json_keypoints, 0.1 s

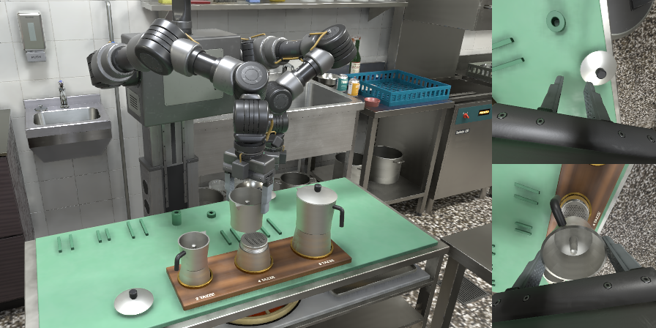R 661 -121 219, -1 -1 -100, 91 41 -1, 87. L 404 130 89, 0 -1 -100, -80 61 0, 34. Base. Camera 1419 -613 727, -77 49 -41, 53 85 3
{"right": {"points": [661.9, -120.8, 338.9, 612.4, -143.5, 219.4, 709.8, -99.3, 218.5]}, "left": {"points": [404.1, 130.8, 208.6, 382.6, 146.4, 88.6, 425.4, 113.9, 88.7]}, "base": [0.0, 0.0, 0.000]}

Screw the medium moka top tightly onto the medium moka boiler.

{"right": {"points": [661.7, -123.5, 339.5, 617.2, -143.5, 219.8, 704.8, -103.8, 219.2]}, "left": {"points": [404.2, 128.6, 209.5, 382.7, 144.5, 89.4, 425.5, 112.0, 89.5]}, "base": [0.0, 0.0, 0.035]}
